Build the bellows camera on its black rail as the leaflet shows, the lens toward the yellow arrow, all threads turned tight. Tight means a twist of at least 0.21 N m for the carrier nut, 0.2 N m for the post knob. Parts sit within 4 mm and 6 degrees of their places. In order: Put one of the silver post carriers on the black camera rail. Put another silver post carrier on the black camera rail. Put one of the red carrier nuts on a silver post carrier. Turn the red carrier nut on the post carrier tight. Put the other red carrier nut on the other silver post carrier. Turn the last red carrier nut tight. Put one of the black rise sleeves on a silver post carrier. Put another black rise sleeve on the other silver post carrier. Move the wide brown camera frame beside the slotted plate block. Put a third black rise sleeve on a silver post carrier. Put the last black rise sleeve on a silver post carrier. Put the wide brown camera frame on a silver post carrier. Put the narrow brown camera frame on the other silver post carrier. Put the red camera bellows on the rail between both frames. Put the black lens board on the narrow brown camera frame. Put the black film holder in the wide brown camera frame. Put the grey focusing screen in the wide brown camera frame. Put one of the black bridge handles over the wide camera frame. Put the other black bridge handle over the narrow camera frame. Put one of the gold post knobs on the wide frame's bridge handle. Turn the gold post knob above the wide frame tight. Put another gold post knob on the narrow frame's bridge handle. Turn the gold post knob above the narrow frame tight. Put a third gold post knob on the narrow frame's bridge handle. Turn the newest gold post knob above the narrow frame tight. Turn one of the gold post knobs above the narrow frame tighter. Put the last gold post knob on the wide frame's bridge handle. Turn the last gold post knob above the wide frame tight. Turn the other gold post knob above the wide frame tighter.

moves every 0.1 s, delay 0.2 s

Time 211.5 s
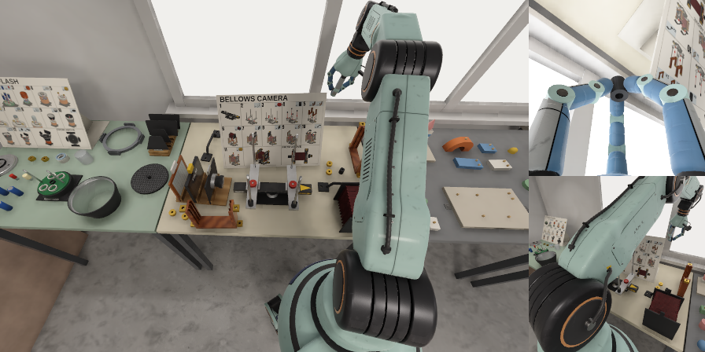C555 R566627437485598514402487483015t500486646i515509646m487507646e558555344

R461493473498500498500
R452498466497500497500
R448501463497500497500
R447501463497500497500
R447501463497499497500
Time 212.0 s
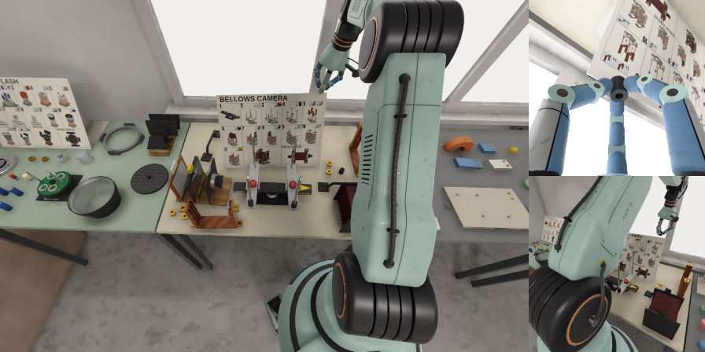C555 R546618423489599510402491484015t500486646i515509646m487507646e544534330

R448501464497499498500
R448501464496500498500
R448501464496500497500
R448501464497500497500
R449501465497500498500
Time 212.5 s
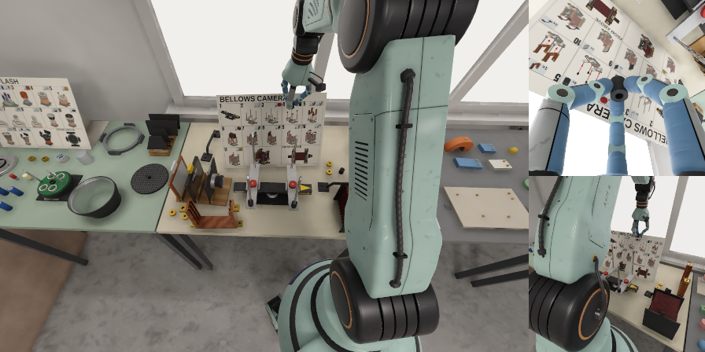C555 R520619405494600506401495484015t500486646i515509646m487507646e534526319

R455501468497500498500t501505498i491495495
R462501473497500498500
R472500481
R482500488
R491500494499500500500
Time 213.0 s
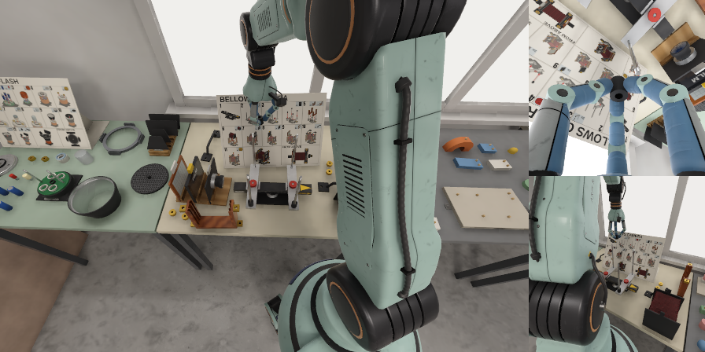C555 R494619387500600501401500484015t500486646i515509646m487507646e524522311

hold
hold
hold
R501502500500500501500
R501503500501500502500
